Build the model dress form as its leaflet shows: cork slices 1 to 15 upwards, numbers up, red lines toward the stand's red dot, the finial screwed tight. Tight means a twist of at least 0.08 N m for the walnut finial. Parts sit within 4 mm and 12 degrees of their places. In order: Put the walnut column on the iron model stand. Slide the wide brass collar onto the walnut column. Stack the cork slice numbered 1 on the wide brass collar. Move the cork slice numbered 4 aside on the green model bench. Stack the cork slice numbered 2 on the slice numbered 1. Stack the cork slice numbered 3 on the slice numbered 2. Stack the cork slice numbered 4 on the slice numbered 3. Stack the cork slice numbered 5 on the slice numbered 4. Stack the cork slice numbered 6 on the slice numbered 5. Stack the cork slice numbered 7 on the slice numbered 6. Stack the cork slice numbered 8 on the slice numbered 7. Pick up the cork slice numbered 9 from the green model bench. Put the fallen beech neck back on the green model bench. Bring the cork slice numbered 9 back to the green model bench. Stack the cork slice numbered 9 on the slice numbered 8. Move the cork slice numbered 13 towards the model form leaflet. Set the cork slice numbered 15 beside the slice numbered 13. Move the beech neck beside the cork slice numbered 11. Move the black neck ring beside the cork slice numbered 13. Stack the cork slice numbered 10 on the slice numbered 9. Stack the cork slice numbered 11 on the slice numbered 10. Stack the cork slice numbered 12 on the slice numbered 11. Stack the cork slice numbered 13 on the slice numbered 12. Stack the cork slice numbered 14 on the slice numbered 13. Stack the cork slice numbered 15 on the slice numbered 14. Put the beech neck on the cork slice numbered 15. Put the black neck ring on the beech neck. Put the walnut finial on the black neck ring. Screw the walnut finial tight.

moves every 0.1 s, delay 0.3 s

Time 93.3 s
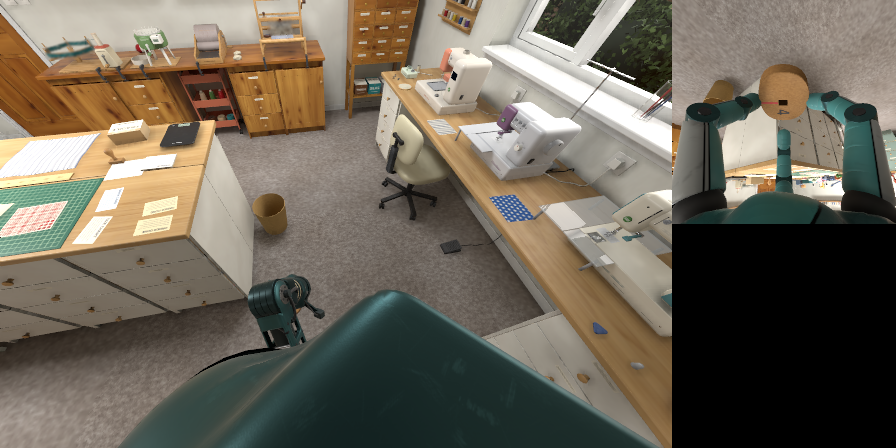C553 R461670306464592515418476449056t500461652i533519652m472516651e490650238 E446553

Ri497494499 B577506569
Ri497494499 B577506568
Ri497494499 B577505568
Ri497494499 B577505568
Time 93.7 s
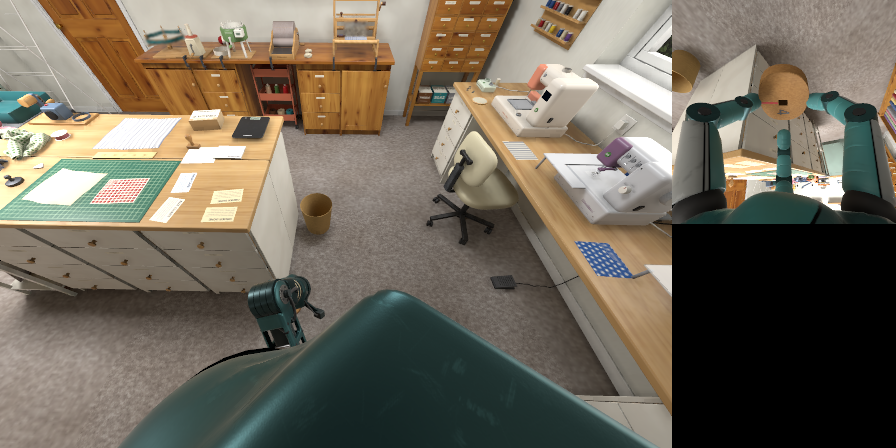C553 R461670306464592515418476449056t500461652i533519652m472516651e490650238 E446553

Ri497494499 B577505569
Ri497494499 B577505569
Ri497494499 B575505567
Ri497494499 B575505567
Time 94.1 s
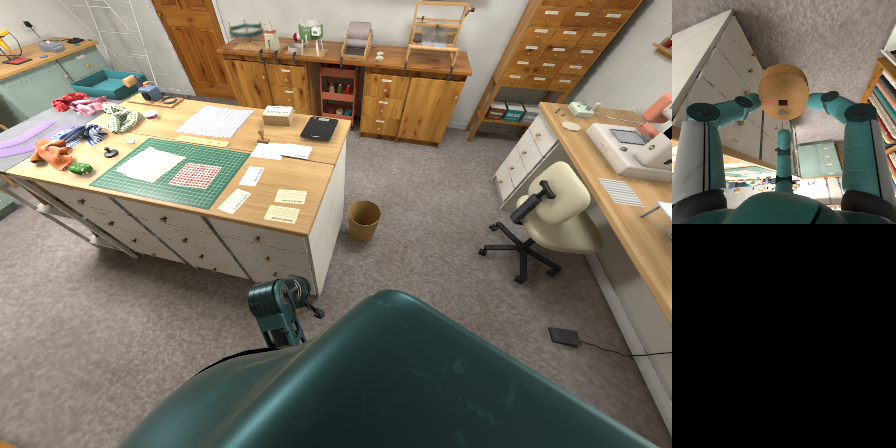C553 R461670306464592515418476449056t500461652i533519652m472516651e491650238 E446553

Ri497494499 B574505566
Ri497494499 B573505564
Ri497494499 B571505563
Ri497494499 B570504561
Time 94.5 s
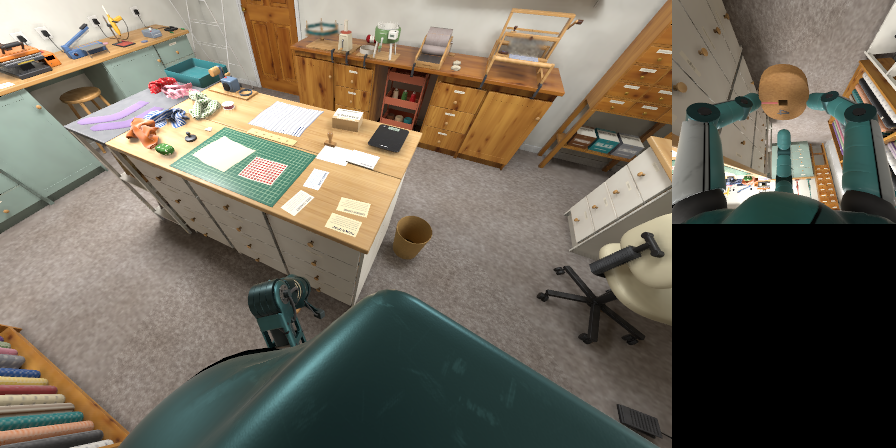C553 R461670306464592515418476449056t500461652i533519652m472516651e491650238 E446553

Ri497494499 B569504559
Ri497494499 B567504558
Ri497494499 B565504557
Ri497494499 B563503554
